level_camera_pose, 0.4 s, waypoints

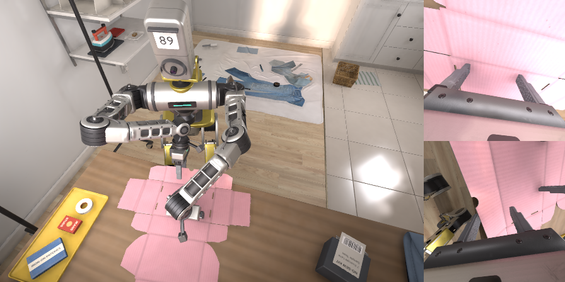R -131 805 517, -5 93 -36, -14 -36 -92, 65. L -94 833 338, 4 96 27, -99 0 15, 102. Base. Camera 850, 0 76 65, 100 0 0
R467701379495593464486464408065 L477708335504596527401500515102 B500500500

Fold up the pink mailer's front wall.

R467698378494590457487457411030 L477709334504596527401500515102
